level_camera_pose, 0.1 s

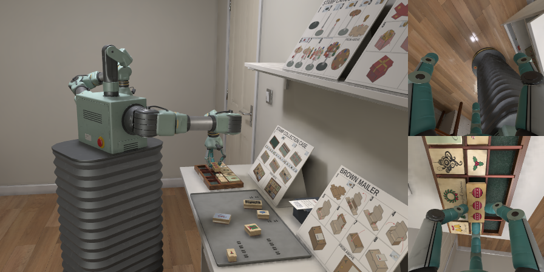R 66 616 1828, 6 100 7, -97 4 25, 35, tips 0 -25 147, 23 13 146, -22 12 146. L -420 394 1956, 0 100 0, 100 0 9, 142, tips 0 82 147, 71 -41 147, -71 -41 147. Base. Camera 1507, 0 25 97, 100 -2 0
R516654707506600507403504525035t500500500i500500500m500500500 L395598739500600500600500509142t500500500i500500500m500500500 B500500500

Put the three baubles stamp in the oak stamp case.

R516654707506600507403504525020t500505498i495496498m502499499
